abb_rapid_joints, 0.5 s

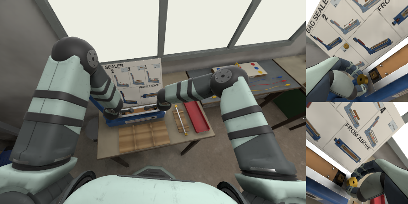R joints 100 -1 46 91 46 27 1, 522 -6 105, 0 0 -100, 100 3 0, 18, tips 13 24 104, 20 54 105, 6 54 105, -8 34 53. L joints 116 -2 8 119 30 32 42, 455 238 105, -1 0 -100, -88 -48 1, 18, tips 12 -24 104, 19 -56 105, 5 -54 104, -8 -34 52. Torso joints 837. Base. Head 4 57. Camera 123 8 757, 54 4 -84, 7 -100 0
T_ROB_R: MoveAbsJ [100.0,-1.3,46.3,90.8,46.1,27.4,0.6], vmax, fine, tool0;
T_ROB_R: g_MoveTo 18.0;
T_ROB_R: Set_thumb [12.9,23.5,103.8];
T_ROB_R: Set_index [19.7,53.9,104.7];
T_ROB_R: Set_middle [5.5,54.3,104.8];
T_ROB_R: Set_ring [-8.4,33.7,52.6];
T_ROB_L: MoveAbsJ [115.7,-2.1,8.0,118.6,29.8,31.8,41.8], vmax, fine, tool0;
T_ROB_L: g_MoveTo 18.3;
T_ROB_L: Set_thumb [11.9,-24.2,103.5];
T_ROB_L: Set_index [19.4,-55.7,104.7];
T_ROB_L: Set_middle [5.0,-54.4,104.0];
T_ROB_L: Set_ring [-8.3,-33.6,51.6];
Set_torso [837.1];
Set_base [0.0,0.0,0.0];
Set_head [4.0,56.9];

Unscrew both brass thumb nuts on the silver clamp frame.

T_ROB_R: MoveAbsJ [103.4,7.4,28.7,85.9,-4.3,-3.2,-64.8], vmax, fine, tool0;
T_ROB_R: g_MoveTo 3.1;
T_ROB_R: Set_thumb [13.7,38.6,99.5];
T_ROB_R: Set_index [18.6,47.3,102.7];
T_ROB_R: Set_middle [5.4,47.2,101.8];
T_ROB_R: Set_ring [-8.3,34.2,49.2];
T_ROB_L: MoveAbsJ [108.3,-5.6,20.1,94.9,56.4,-15.2,87.4], vmax, fine, tool0;
T_ROB_L: g_MoveTo 2.2;
T_ROB_L: Set_thumb [14.8,-39.3,99.5];
T_ROB_L: Set_index [19.3,-47.7,102.8];
T_ROB_L: Set_middle [4.6,-50.1,102.5];
T_ROB_L: Set_ring [-8.3,-34.2,48.3];
Set_base [0.1,0.0,0.0];
